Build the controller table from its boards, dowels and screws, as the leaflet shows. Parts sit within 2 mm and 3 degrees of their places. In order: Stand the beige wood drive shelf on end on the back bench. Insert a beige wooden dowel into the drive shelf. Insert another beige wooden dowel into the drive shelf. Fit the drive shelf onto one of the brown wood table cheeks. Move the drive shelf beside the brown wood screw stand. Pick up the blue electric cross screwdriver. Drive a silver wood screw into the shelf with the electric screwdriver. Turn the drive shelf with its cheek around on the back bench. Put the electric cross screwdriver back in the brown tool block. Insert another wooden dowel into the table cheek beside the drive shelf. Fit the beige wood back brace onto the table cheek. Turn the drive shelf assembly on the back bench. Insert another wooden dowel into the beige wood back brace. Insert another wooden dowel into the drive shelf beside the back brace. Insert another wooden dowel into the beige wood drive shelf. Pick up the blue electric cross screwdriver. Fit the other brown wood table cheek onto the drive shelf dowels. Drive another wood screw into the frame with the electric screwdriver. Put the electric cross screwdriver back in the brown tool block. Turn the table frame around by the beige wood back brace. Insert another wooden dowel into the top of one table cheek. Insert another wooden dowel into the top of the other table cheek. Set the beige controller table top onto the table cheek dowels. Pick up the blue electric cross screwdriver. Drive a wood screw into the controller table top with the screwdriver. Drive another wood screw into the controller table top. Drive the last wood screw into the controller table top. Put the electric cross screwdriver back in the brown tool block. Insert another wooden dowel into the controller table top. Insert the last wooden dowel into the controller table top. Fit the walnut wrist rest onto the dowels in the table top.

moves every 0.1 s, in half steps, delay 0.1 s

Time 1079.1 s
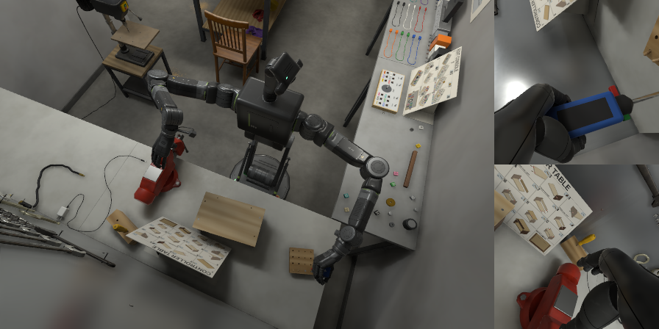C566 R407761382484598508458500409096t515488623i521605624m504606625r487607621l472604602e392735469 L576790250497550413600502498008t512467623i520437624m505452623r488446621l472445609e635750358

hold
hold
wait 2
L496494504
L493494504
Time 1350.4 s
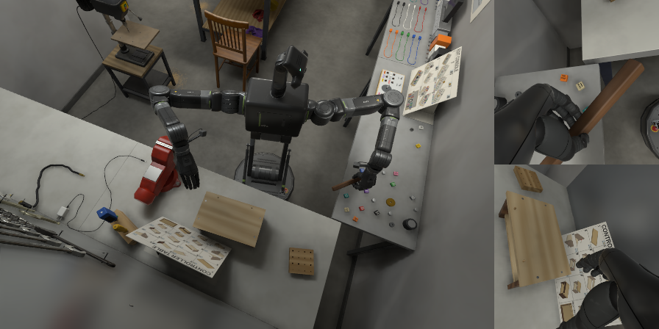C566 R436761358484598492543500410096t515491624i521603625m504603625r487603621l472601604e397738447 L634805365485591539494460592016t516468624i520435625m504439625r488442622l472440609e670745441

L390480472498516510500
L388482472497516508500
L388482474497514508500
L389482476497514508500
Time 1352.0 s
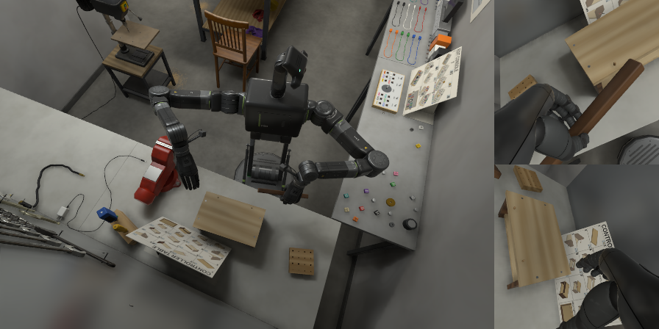C566 R436761358484598493543500410096t515491624i521603625m504603625r487603621l472601604e397738447 L540793345488595529536477590016t516468624i520435625m504439625r488442622l472440609e634750363

L386496487485510495500
L386500490482510492500
L387504491480510491500
L390510491479510490500
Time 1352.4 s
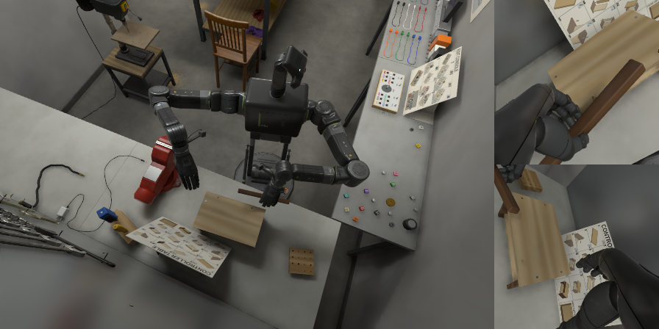C566 R436762358484598493543500410096t515491624i521603625m504603625r487603621l472601604e397737447 L516793342494598519542485589016t515468624i521435625m504439625r488442622l472440609e609748352

L391514493478510488500e376488491
L398522494476508487500e373488502
L408524496478508485500e381494511
L432522498481506488500e406500514
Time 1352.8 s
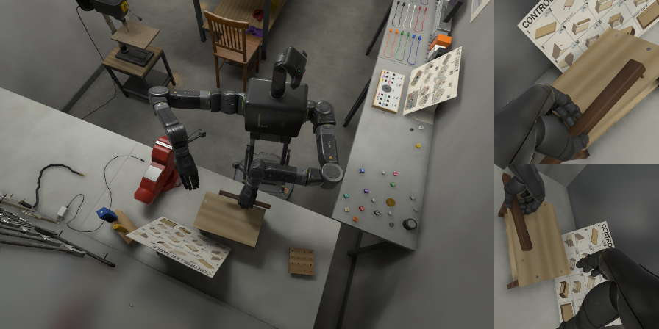C566 R436762358484599493543500410096t515491624i521603625m504603625r487603621l472601604e397738447 L493796339504600504548494588016t515468624i521435625m504439625r488442622l472440609e583746350

L458516499486504491500e440498513
L483508500e466500508
hold
hold
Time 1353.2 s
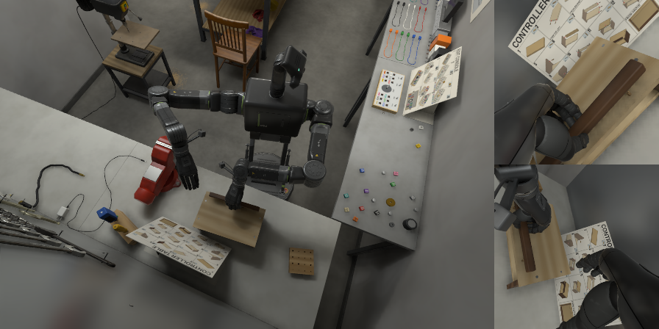C566 R436762358484599493543500410096t515491624i521603625m504603625r487603621l472601604e397737447 L482800338511599494550499586016t515468624i521436625m504439625r488442622l472440609e569746352

L503494500499500501500
hold
hold
hold
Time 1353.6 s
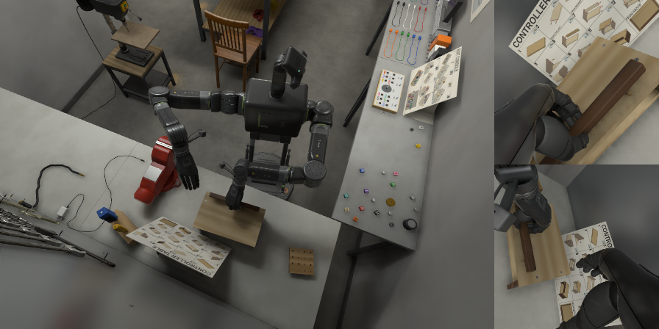C566 R436761358484598493543500410096t515491624i521603625m504603625r487603621l472601604e397738447 L482800338511599494550500586016t515468624i521436625m504439625r488442622l472440609e569746352

L504498502
L507498504
L507498504
hold
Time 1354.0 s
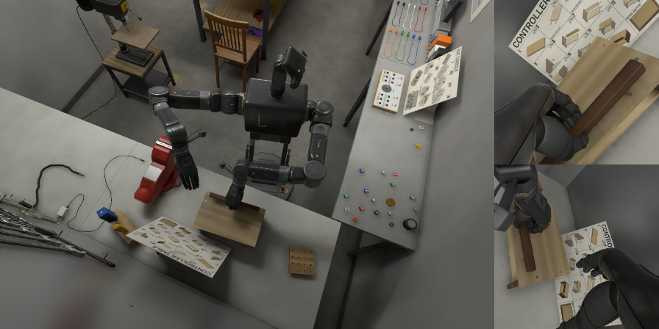C566 R436762358484599493543500410096t515491624i521603625m504603625r487603621l472601604e397738447 L482800338511599494550500586016t515468624i521436625m504439625r488442622l472440609e569746352

hold
L503506506
L500514508497500500500
L500514508
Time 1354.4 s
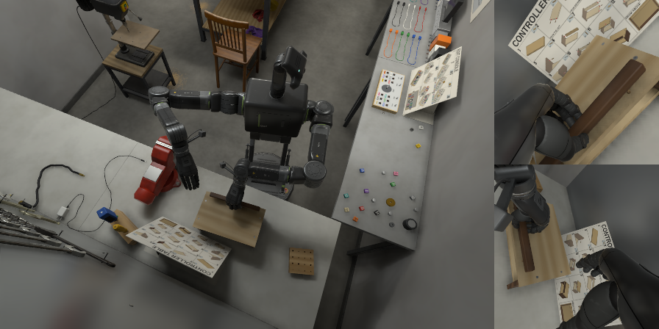C566 R436762358484599493543500410096t515491624i521603625m504603625r487603621l472601604e397738447 L483802339511599494550500587016t515468624i521436625m504439625r488442622l472440609e569746352

L501512504
L503510503
L503508503
L503506503
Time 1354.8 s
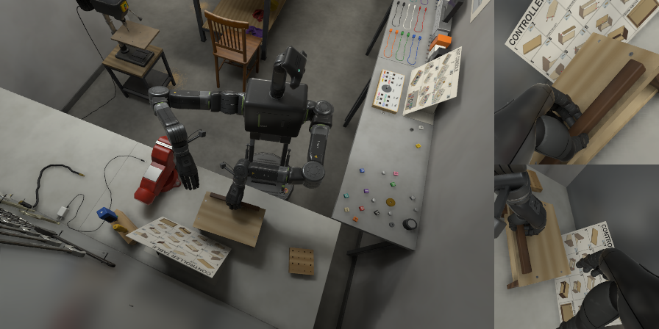C566 R436762358484599493543500410096t515491624i521603625m504603625r487603621l472601604e397738447 L482805339511599493550501587016t515468624i521435625m504439625r488442622l472440609e568748352

L503506503
hold
hold
L503510503
L503516503
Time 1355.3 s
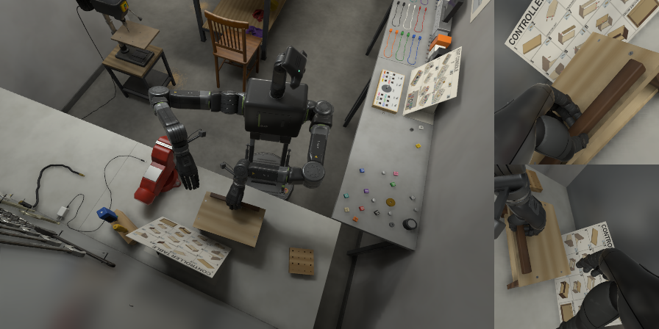C566 R436761358484598493543500410096t515491624i521603625m504603625r487603621l472601604e397738447 L482805339511599492550501587016t515468624i521436625m504438625r488441622l472440609e568749352

L503520503
L503522503e496522501
Le496522501
L503520503t503475491i500513496m501507498
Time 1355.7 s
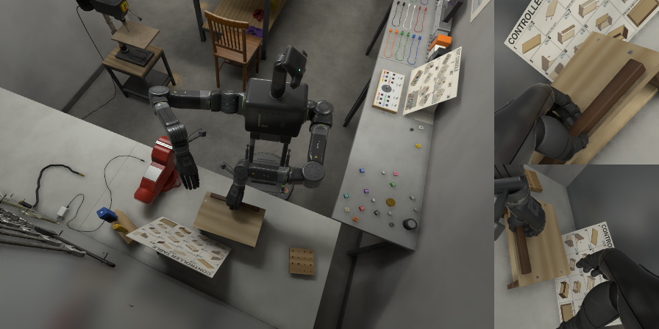C566 R436761358484598492543500410096t515491624i521603625m504603625r487603621l472601604e397738447 L482806339511599492550502587016t515469624i521436625m504439625r488442622l472440609e568750352

hold
hold
L503506503t503470488i499516495m500509497r500504498
L503498503t503472489i499515495m500508497r500504499
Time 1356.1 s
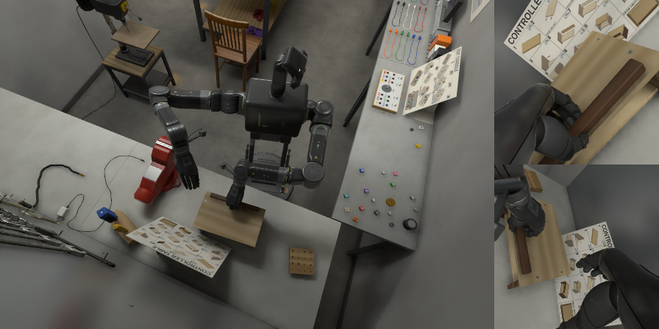C566 R436761358484598492543500410096t515491624i521603625m504603625r487603621l472601604e397738447 L482806339511599492550502587016t515468624i521436625m504438625r487441622l472440609e568751352

L503496503t501490498i500506499m500503499r500502500
Lt500501500i501500500m501500500r501500500l500499500
L503498503t500501500i501499500m501499500r501499500l500498500
Lt500502499i500498499m500498499r500498500l500497500
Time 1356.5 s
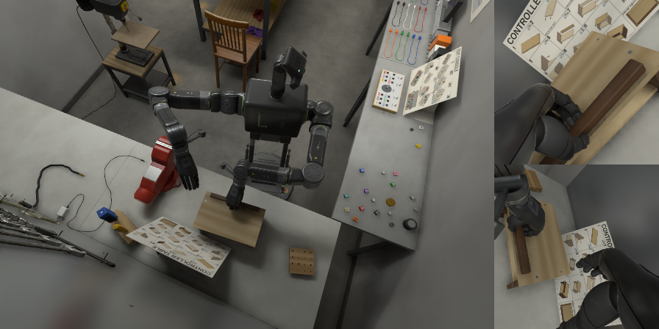C566 R436762358485599493543500410096t515491624i521603625m504603625r487603621l472601604e397738447 L482806339511599493550501586019t515470625i521434626m504437626r488441622l472440609e569751352

Lt500502499i500498499m500498499r500497500l500497500
Lt500506500i500495500m500494500r500493499l500493500
Lt500507500i500492500m500493500r500490499l500490500
Li500495500r500491500l500491500
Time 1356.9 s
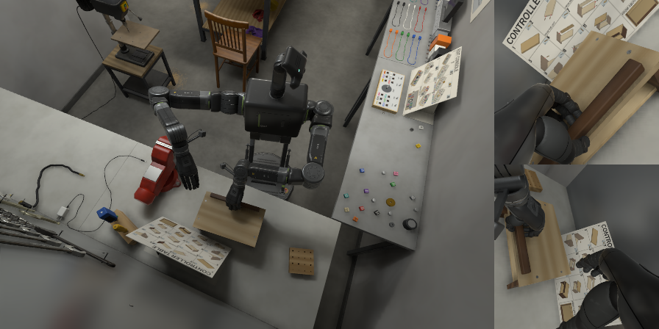C566 R436761358484599493543500410096t515491624i521603625m504603625r487603621l472601604e397738447 L482806340511599493550501586028t515474624i521430625m504433625r488435621l472434609e568751352

Lt500502500i499500500
L503494500i500503500
L503480500
L503468503501498501500
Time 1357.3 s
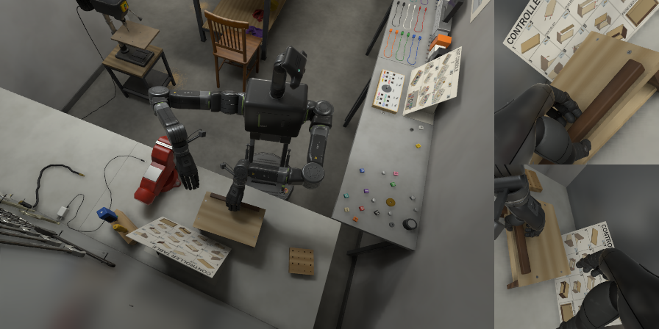C566 R436762358484599493543500410096t515491624i521603625m504603625r487603621l472601604e397738447 L482805340511599493550501586034t515478624i521428625m504429625r488428622l472427609e569751352

L503472511505490509500
L504484521508480517500
L505494526509476521500
L505498526511476520500
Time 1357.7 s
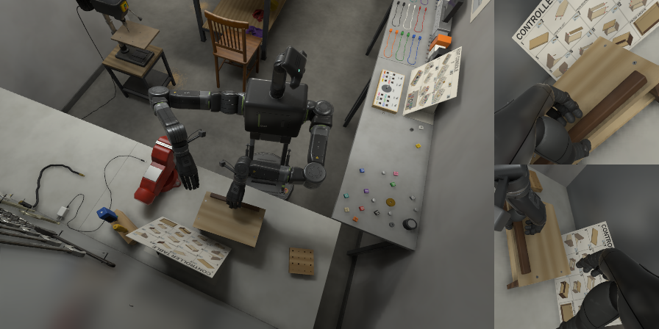C566 R436762358484599493543500410096t515491624i521603625m504603625r487603621l472601604e397738447 L482801343503600498542501591034t515478624i521429625m504429625r488428622l472427609e570750351

L504504518508484514500
L503510511505490509500
L501516507
L501522504
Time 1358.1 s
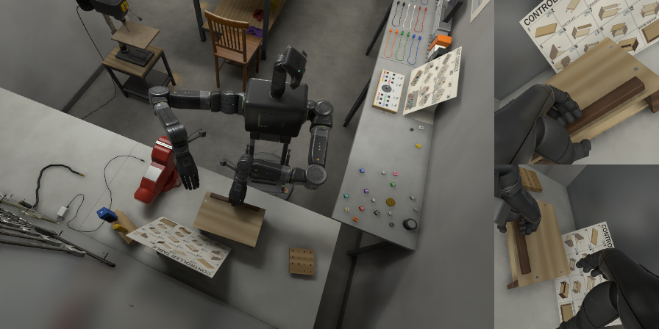C566 R436761358484598493543500410096t515491624i521603625m504603625r487603621l472601604e397738447 L482802345494600502531500595034t515478624i521429625m504428624r488428622l472427609e571754351

L503530506
L503536506m500499502e499512501
L503542506i500499501m500499503
L503544506
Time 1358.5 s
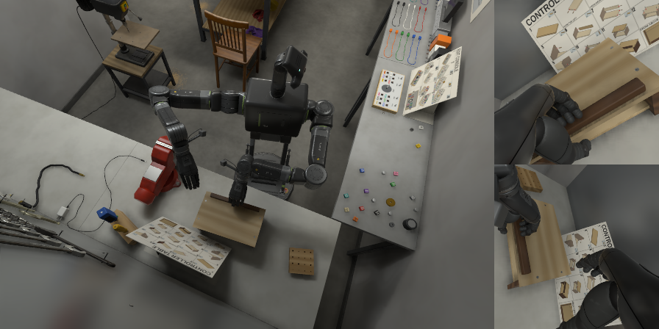C566 R436761358484598492543500410096t515491624i521603625m504603625r487603621l472601604e397738447 L482803345492600500531503595033t515478624i521430624m504430623r488428622l472427609e571754351

L504544507i500497502m500498504
L504544507m500497504
Li500496502
Lm500496505
Li500495502
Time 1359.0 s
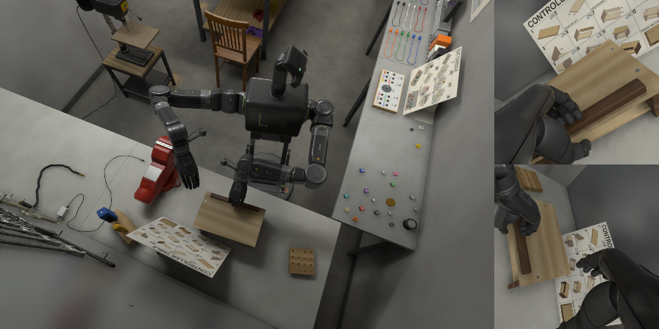C566 R436761359484598492543500410096t515491624i521603625m504603625r487603621l472601604e397738447 L482803345492600498531505595032t515478624i521431625m504431624r488428622l472427609e571754351

Li500494502m501495505
hold
L504538507i501493501m501494505
L503522506
L503502506t500505500i500488500m501488504r500495500l501494500
L501482504t500511500i500484499m501481503r500489500l501492500
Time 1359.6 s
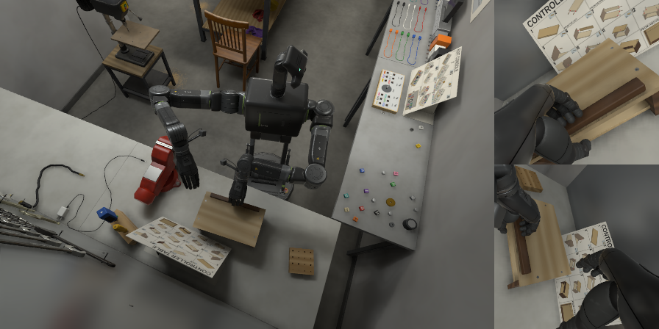C566 R436761358484598492543500410096t515491624i521603625m504603625r487603621l472601604e397738447 L482802346493600499531503595036t515478624i521425626m504429625r488428622l472426609e571754351

L504458504t500516500i500487499m501474501r500485500l500485499
L511438506t500517501i500488500m500480498r500483500l500486499e509464497
L524434516t500518500i500488500m499488497r500484500l500486497
L535446528t500517499i500489500m499491498r500484500l500488495
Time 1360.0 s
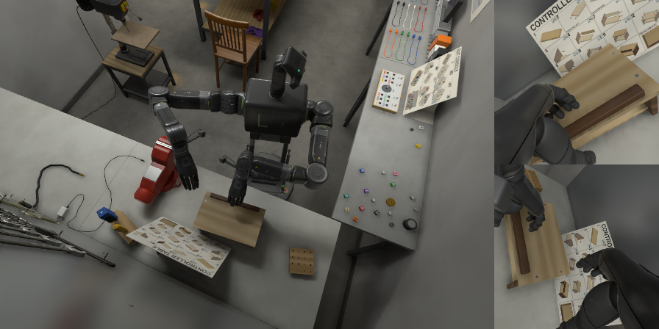C566 R436761358485599493543500410096t515491624i521603625m504603625r487603621l472601604e397738447 L483793347494600502531500595077t515497625i521408626m505402627r488409622l472409608e571750351

L540458534m500495499l500490495
L542462535i500495499r500494499
L543464537500500500500
L541466538
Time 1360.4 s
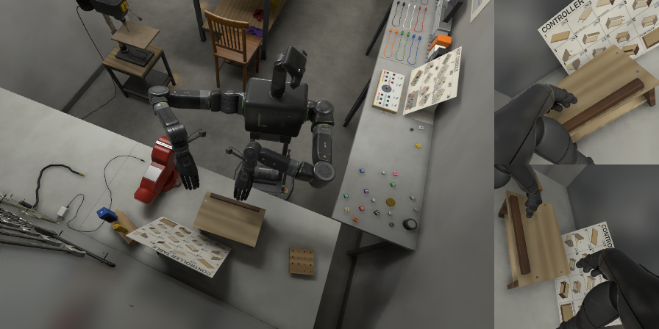C566 R436761358484598493543500410096t515491624i521603625m504603625r487603621l472601604e397737447 L491785354493600502531500595096t515510624i521397625m504396625r488396622l472397603e576745350

L543466537e523464501
L542464535e525444504
L539468532e522444506
L532472528e517448509
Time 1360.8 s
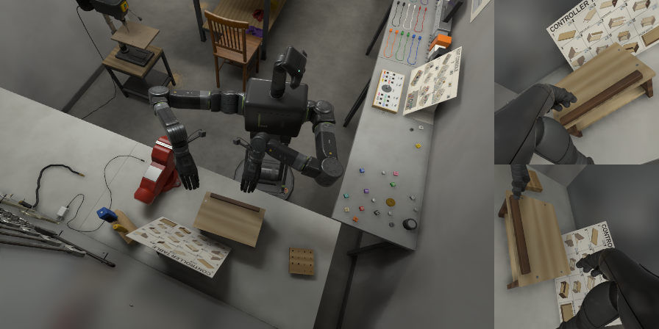C566 R436762358484599493543500410096t515491624i521603625m504603625r487603621l472601604e397738447 L499778361493600502531500595096t515511623i521396625m504395625r487395621l472397603e582738350

L524482519e511460509
L511490509e503478506
hold
hold
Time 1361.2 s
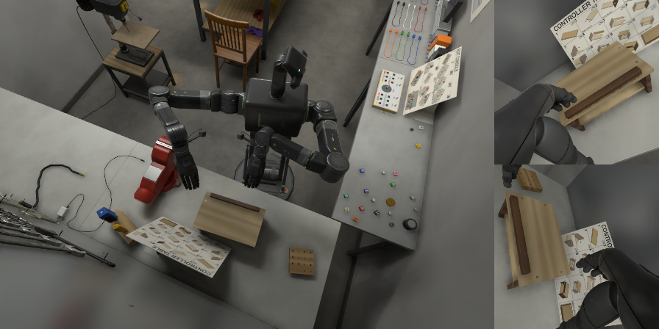C566 R436761358484598492543500410096t515491624i521603625m504603625r487603621l472601604e397738447 L503775364494600502531500595096t515511623i521396625m504395625r487395621l472397603e585730352

hold
hold
hold
hold
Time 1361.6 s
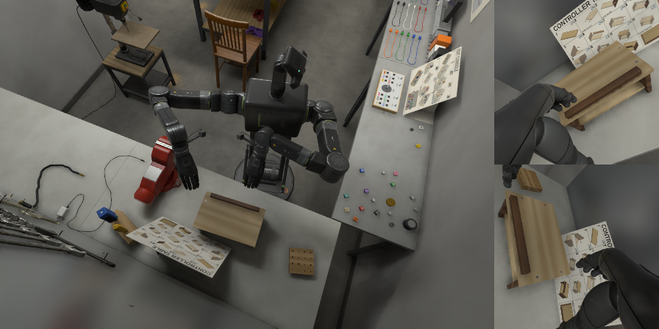C566 R436761358484599493543500410096t515491624i521603625m504603625r487603621l472601604e397738447 L502775364494600502531500595096t515511623i521396625m504395625r488395621l472397603e585729352

hold
hold
hold
hold
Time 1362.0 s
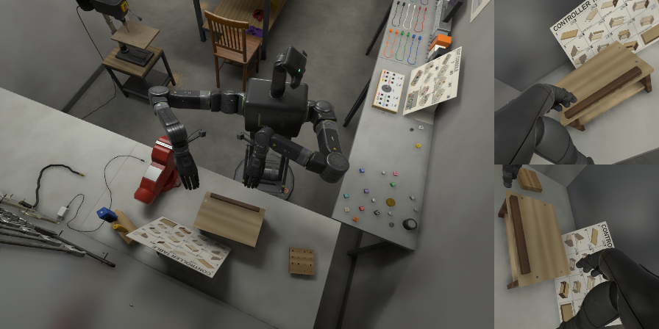C566 R436761358484598493543500410096t515491624i521603625m504603625r487603621l472601604e397738447 L502775364494600502531500595096t515511623i521396625m504395625r487395621l472397603e585730352

done
